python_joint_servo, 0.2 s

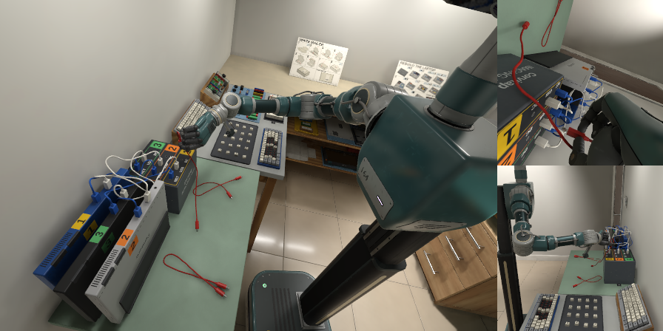R joints 5 60 -11 99 121 -38 -144, 571 -270 228, 92 15 -35, -16 99 0, 1, tips 18 34 106, 19 55 109, 7 45 63, -10 43 56, -22 42 51. Torso joints 793. Base. Camera 440 329 716, -14 -72 -68, -99 4 16
arm.servo_j([0.095, 1.040, -0.196, 1.734, 2.113, -0.659, -2.512])
arm.gripper.move(0.001)
arm.move_thumb(0.018, 0.034, 0.106)
arm.move_index(0.019, 0.055, 0.109)
arm.move_middle(0.007, 0.045, 0.063)
arm.move_ring(-0.010, 0.043, 0.056)
arm.move_little(-0.022, 0.042, 0.051)
torso.move(0.793)
base.move(0.000, 0.000, 0.000)

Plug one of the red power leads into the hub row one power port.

arm.servo_j([0.094, 1.035, -0.200, 1.727, 2.116, -0.659, -2.524])
arm.gripper.move(0.000)
arm.move_thumb(0.018, 0.040, 0.104)
arm.move_index(0.020, 0.049, 0.105)
arm.move_ring(-0.010, 0.044, 0.056)
arm.move_little(-0.021, 0.041, 0.051)
